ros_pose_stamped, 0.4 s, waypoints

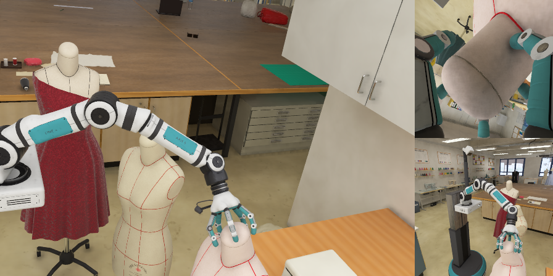R 730 -434 1215, 15 -68 -72, 98 -2 22, 118, tips 0 -70 147, 63 -21 147, 38 53 147, -38 52 147, -62 -20 147. Camera 45 -1356 2149, 43 78 -46, 90 -41 15
pose: {position: {x: 0.7295, y: -0.4338, z: 1.2148}, orientation: {x: 0.688, y: 0.621, z: -0.187, w: 0.326}}
gripper: {position: 0.1176}
thumb: {thumb_x: 0.0000, thumb_y: -0.0703, thumb_z: 0.1470}
index: {index_x: 0.0630, index_y: -0.0206, index_z: 0.1468}
middle: {middle_x: 0.0384, middle_y: 0.0528, middle_z: 0.1469}
ring: {ring_x: -0.0385, ring_y: 0.0523, ring_z: 0.1470}
little: {little_x: -0.0617, little_y: -0.0200, little_z: 0.1470}

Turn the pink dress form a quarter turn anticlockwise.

pose: {position: {x: 0.7292, y: -0.4347, z: 1.2148}, orientation: {x: 0.688, y: 0.620, z: -0.187, w: 0.326}}
gripper: {position: 0.1067}
thumb: {thumb_x: 0.0000, thumb_y: -0.0570, thumb_z: 0.1470}
index: {index_x: 0.0645, index_y: -0.0209, index_z: 0.1469}
middle: {middle_x: 0.0388, middle_y: 0.0534, middle_z: 0.1469}
ring: {ring_x: -0.0354, ring_y: 0.0496, ring_z: 0.1470}
little: {little_x: -0.0604, little_y: -0.0200, little_z: 0.1470}
